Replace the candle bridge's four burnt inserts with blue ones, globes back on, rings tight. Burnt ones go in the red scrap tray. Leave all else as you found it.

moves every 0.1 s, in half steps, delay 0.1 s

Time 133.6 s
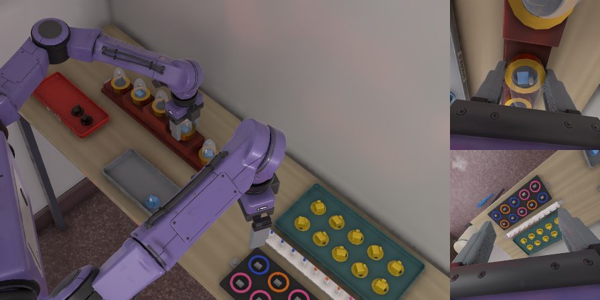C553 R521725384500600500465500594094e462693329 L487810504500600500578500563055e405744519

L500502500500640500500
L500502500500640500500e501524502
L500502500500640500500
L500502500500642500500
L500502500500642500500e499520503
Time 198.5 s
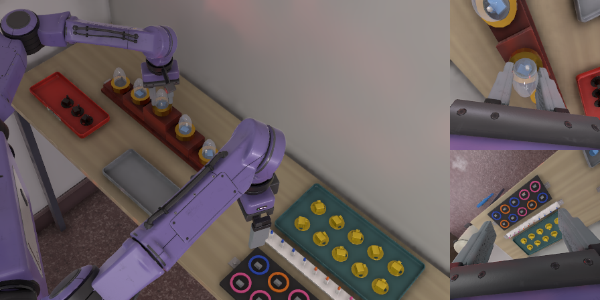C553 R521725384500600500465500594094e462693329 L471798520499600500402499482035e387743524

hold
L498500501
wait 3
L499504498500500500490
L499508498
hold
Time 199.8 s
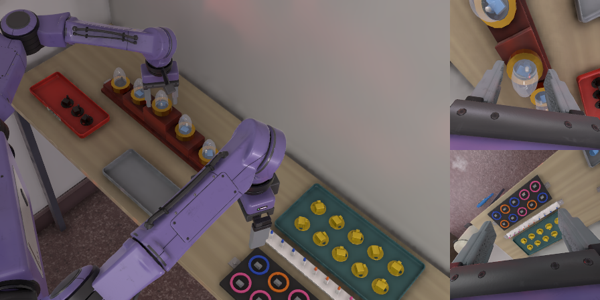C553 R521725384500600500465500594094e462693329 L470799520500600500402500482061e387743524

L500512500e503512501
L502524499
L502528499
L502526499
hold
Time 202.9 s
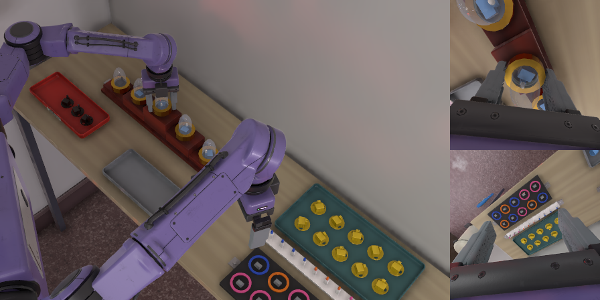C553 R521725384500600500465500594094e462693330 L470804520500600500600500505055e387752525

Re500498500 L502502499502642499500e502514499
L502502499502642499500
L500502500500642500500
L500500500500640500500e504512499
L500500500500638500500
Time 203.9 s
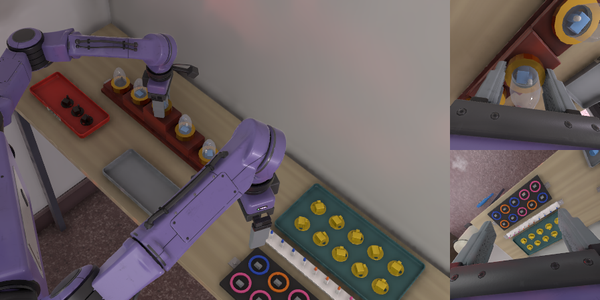C553 R521725384500600500465500594094e462693330 L470804520500600500482499402055e387757524

hold
hold
L500500500502500499510
L500500500502500499507
hold
L500500500500500500500
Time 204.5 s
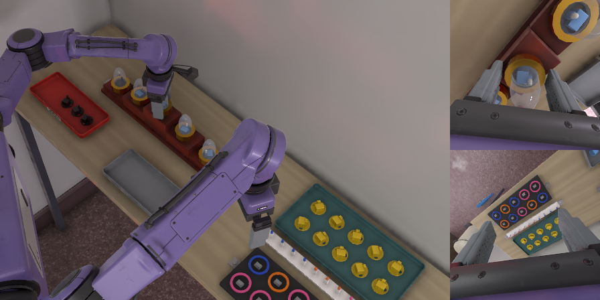C553 R521725384500600500465500594094e462693330 L471804520500600500479500402062e387758524

L500500500500496500500
L500500500500470500500
L500500500500438500500
L500500500500404500500
L500500500500380500500e500492500
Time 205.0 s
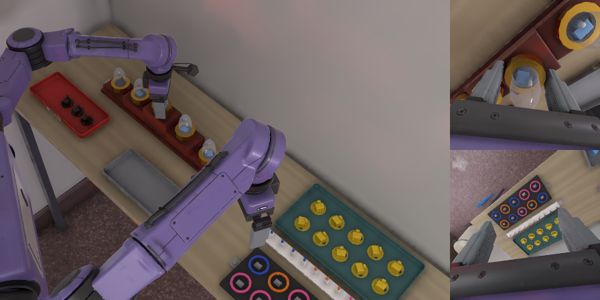C553 R521725384500600500465500594094e462693330 L471804520500600500501500400062e387757525

L500498500499366498500
L500500500499360498500
L500500500500358500500e498490501
L502500499500358500500
L499500498500360500500
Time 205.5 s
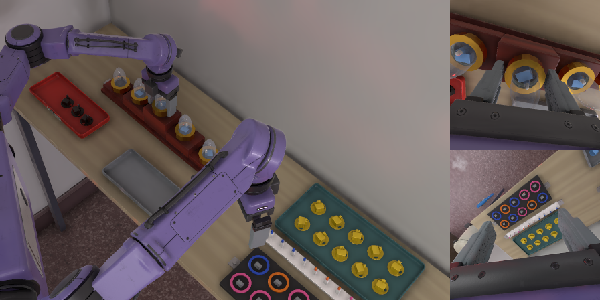C553 R521725384500600500465500594094e462693329 L471804520500600500584500445062e387754525

L500500500500360500500
L500498500500360500500e500490500
L500498500500358500500
L499500498500358500500
L500500500499358498500e499492503
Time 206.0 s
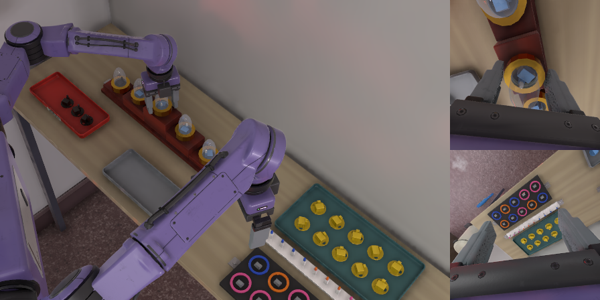C553 R521725384500600500465500594094e462693329 L471804520500600500590500544062e387752525

L500500500499360498500
L500500500500360500500
L500500500500360500500
L500500500500358500500e500492500
L500498500499358498500
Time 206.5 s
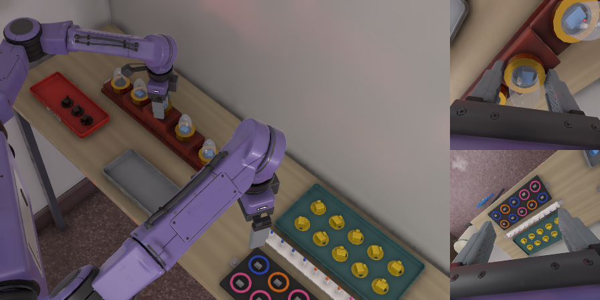C553 R521725384500600500465500594094e462693330 L471804520500600500508500600062e387749525

L499498498499360498500
L500498500499360498500
L499500498498360501500e502490499
L500500500498358501500
L500500500500362500500
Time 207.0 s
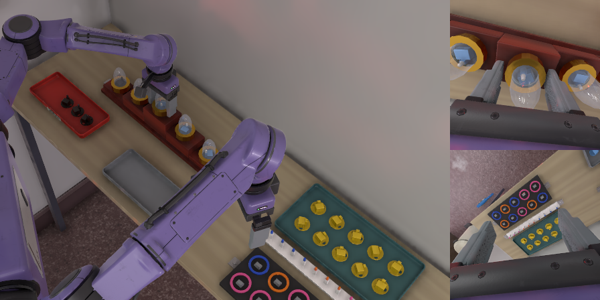C553 R521725384500600500465500594094e462693330 L471804520500600500418500557062e387747525

L500500500500374500500e502492499
L500500500500396500500
L500500500500432500500
hold
hold
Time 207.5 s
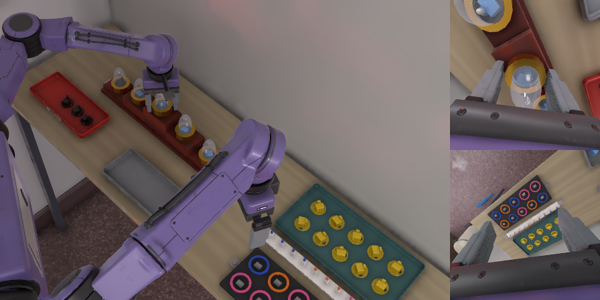C553 R521725384500600500465500594094e462693330 L471804520500600500401500484062e387745524

L497500499500498500460
L497500499500500500460
L502500499499500498460
L502500499499500498490
L502500499499506498490
L502500499499530498490
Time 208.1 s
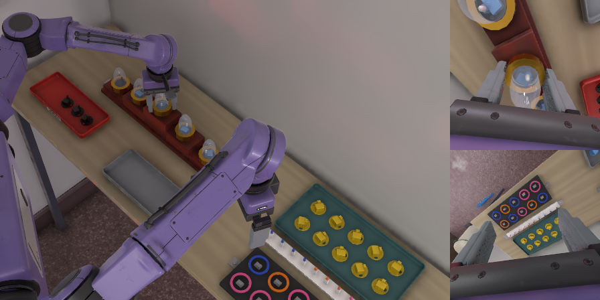C553 R521725384500600500465500594094e462693330 L470804520499600500402499481054e387745524

L502500499499562498500
L502500499499598498500e494512502
L502500499499622498500
L502500499500634500500
L502500499500638500500e496514501
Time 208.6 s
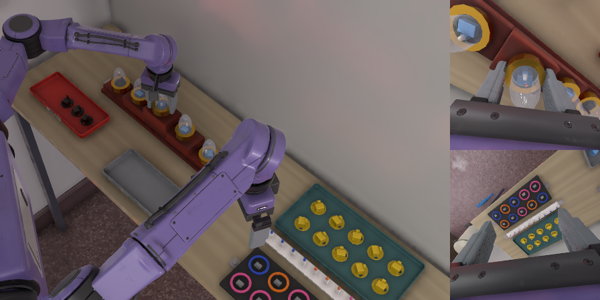C553 R521725384500600500465500594094e462693329 L470804520499600500408499539054e387746525

L500500500500640500500
L500500500500642500500
L500500500500642500500
L500500500500640500500e501514502
L500500500500640500500
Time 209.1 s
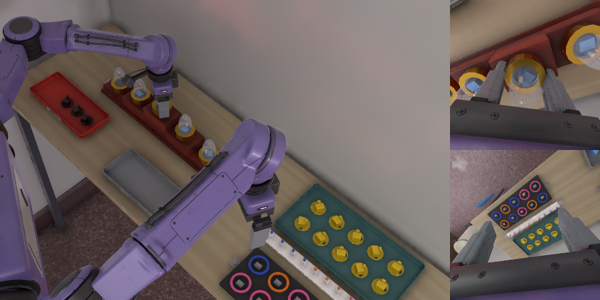C553 R521725384500600500465500594094e462693330 L471805520500600500486500599054e387749525

L500500500500640500500
L500500500500642500500e503512501
L500500500501642502500
L500500500501642502500
Re500498500 L500500500501640502500e502514499
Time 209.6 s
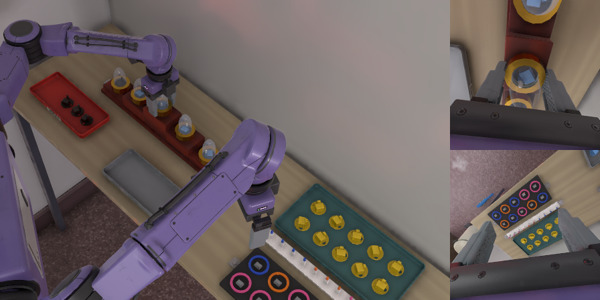C553 R521725384500600500465500594094e462693330 L471805520500600500578500562054e387751525

L500500500501640502500
L500500500501640502500
L500500500503642501500
L500500500503642501500e506514498
L500500500503642501500
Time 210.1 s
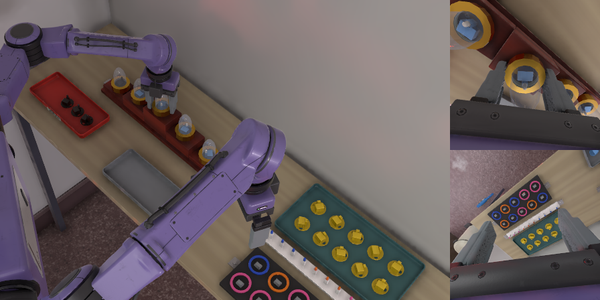C553 R521725384500600500465500594094e462693330 L470805520500600499594499465054e387753525

L500498500502640499500
L500498500502640499500e504514499
L500498500502638499500
L502498499502626499500
L502498499502606499500
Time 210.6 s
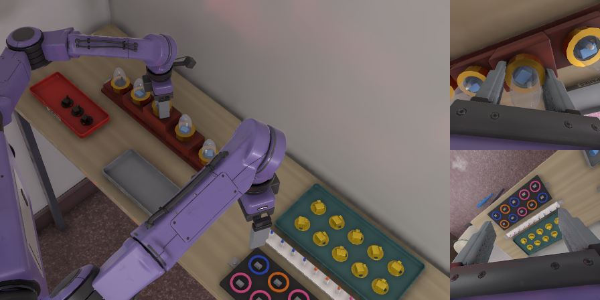C553 R521726385500600500465500594094e462693330 L470805520500600499518499402054e387756525

L502498499502568499500
hold
hold
hold
hold
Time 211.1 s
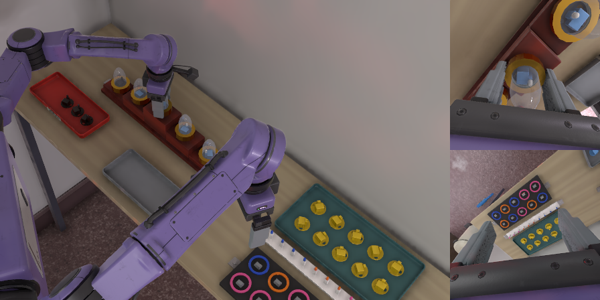C553 R521725385500600500465500594094e462693330 L470805520499600499479499402054e387757524

L500498500502500499510
L500498500502500499507
hold
hold
hold
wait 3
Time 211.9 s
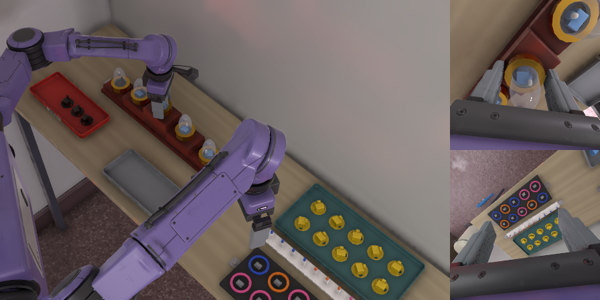C553 R521725384500600500465500594094e462693330 L471805520500600500479500402061e387757524

L500500500500482500500
L500500500500454500500e502502499
L500500500500420500500
L500502500500390500500
L500500500500370500500
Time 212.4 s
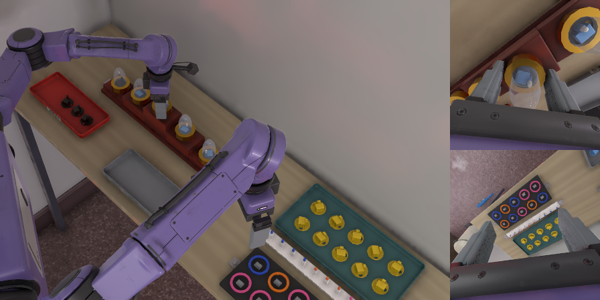C553 R521725384500600500465500594094e462693329 L471805520500600500508500400061e387757524

L500500500499362498500e496488501
L500498500500358500500
L500500500500358500500
L500500500500358500500e500492500
L500500500500358500500
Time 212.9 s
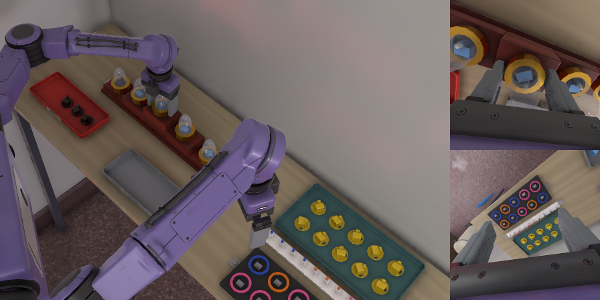C553 R521725384500600500465500594094e462693329 L471805520500600500589500455061e387754525

L500498500500358500500
L500498500500358500500e500490500
L500500500500360500500
L499500498500360500500
L499500498500358500500
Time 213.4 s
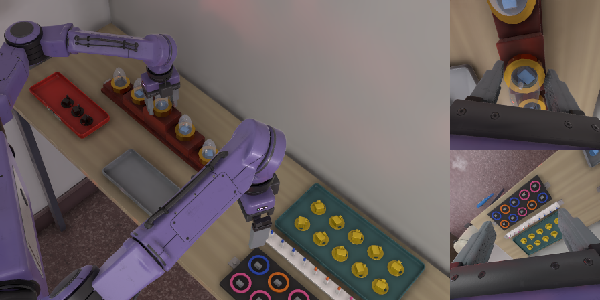C553 R521725384500600500465500594094e462693329 L471805520500600500584500554061e387752525

L499500498500358500500e498490501
L500500500500358500500
L500498500500358500500
L500500500500358500500e500492500
L500498500499358498500
